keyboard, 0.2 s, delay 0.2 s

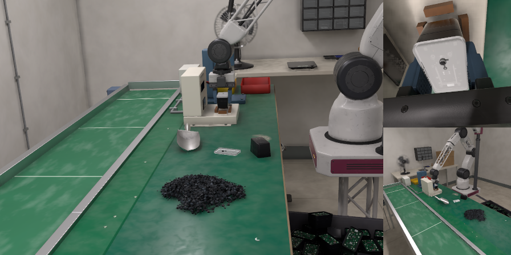R 97 398 1754, 0 100 0, 99 0 -15, 42. Camera 479, -2 28 96, 100 6 0

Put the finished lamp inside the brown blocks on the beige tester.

> f7 x16
